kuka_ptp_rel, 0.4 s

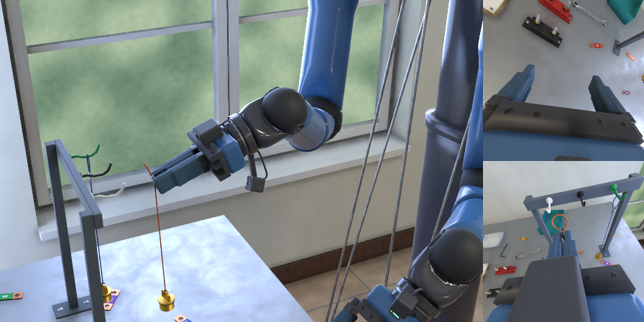R joints -39 18 104 -48 -69 42, 624 30 321, 93 -13 -34, -14 -99 0, 6. L joints 31 -5 111 31 -72 160, 513 349 128, 70 -15 -70, 8 -96 28, 94. Torso joints 788. Base. Camera 1042 890 849, -49 -74 -46, -83 55 -1

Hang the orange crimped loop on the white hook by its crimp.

R: PTP_REL {A1 1.36, A2 4.03, A3 -6.35, A4 0.30, A5 2.45, A6 1.05}
R: GRIP(0.0)
L: PTP_REL {A1 -0.01, A2 -0.10, A3 0.17, A4 -0.02, A5 -0.02, A6 0.03}
